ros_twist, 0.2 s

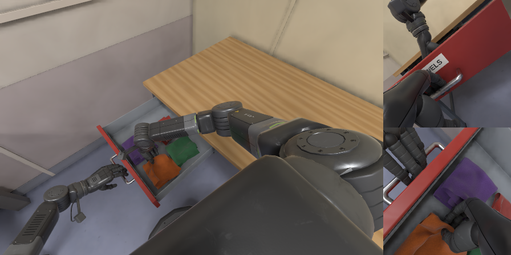R 409 -65 693, -46 -9 -88, 87 17 -47, 0, tips 16 45 121, 21 60 125, 4 60 124, -13 56 122, -28 57 109. L 424 93 672, 6 -42 -91, -13 90 -42, 56, tips 15 -11 124, 21 -82 126, 4 -82 125, -13 -83 122, -28 -85 109. Base. Head -34 54. Camera 59 -40 1414, 47 -33 -82, -56 -83 1

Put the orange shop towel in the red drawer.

right_twist: {linear: {x: 0.014, y: 0.003, z: -0.010}, angular: {x: 0.00, y: 0.00, z: 0.00}}
right_gripper: {position: 0.000}
right_thumb: {thumb_x: 0.000, thumb_y: 0.000, thumb_z: 0.000}
right_index: {index_x: 0.000, index_y: 0.000, index_z: 0.000}
right_middle: {middle_x: 0.000, middle_y: 0.000, middle_z: 0.000}
right_ring: {ring_x: 0.000, ring_y: 0.000, ring_z: 0.000}
right_little: {little_x: 0.000, little_y: 0.000, little_z: 0.000}
left_twist: {linear: {x: 0.000, y: 0.000, z: 0.000}, angular: {x: 0.00, y: 0.00, z: 0.00}}
left_gripper: {position: 0.056}
left_thumb: {thumb_x: 0.000, thumb_y: 0.000, thumb_z: 0.000}
left_index: {index_x: 0.000, index_y: 0.000, index_z: 0.000}
left_middle: {middle_x: 0.000, middle_y: 0.000, middle_z: 0.000}
left_ring: {ring_x: 0.000, ring_y: 0.000, ring_z: 0.000}
left_little: {little_x: 0.000, little_y: 0.000, little_z: 0.000}
cmd_vel: {linear: {x: 0.000, y: 0.000}, angular: {z: 0.00}}
head: {pan: 0.00, tilt: 0.00}
